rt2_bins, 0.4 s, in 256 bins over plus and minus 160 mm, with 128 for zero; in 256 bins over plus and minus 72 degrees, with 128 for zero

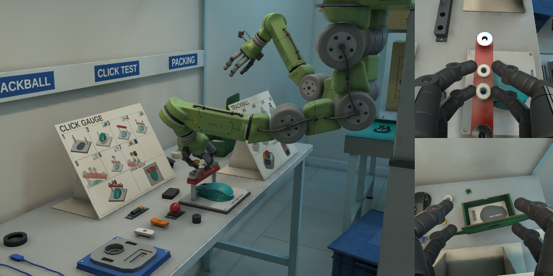R 603 -352 365, 67 -6 -74, -9 -100 0, 74, tips 18 -45 146, 18 45 147, -18 45 147, -18 -45 147. L 487 154 123, 0 -67 -74, -100 0 0, 17, tips 19 16 147, 18 -16 147, -18 -17 147, -18 17 147. Base. Camera -142 1380 562, 43 -86 -25, -89 -45 1

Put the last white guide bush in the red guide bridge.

0 128 128 128 128 128 128 104 128 128 128 128 128 128 128 128 128 128 128 128 128 128 118 128 128 128 222 128 128 128 128 128 128 128 129 128 128 127 127 128 128 128
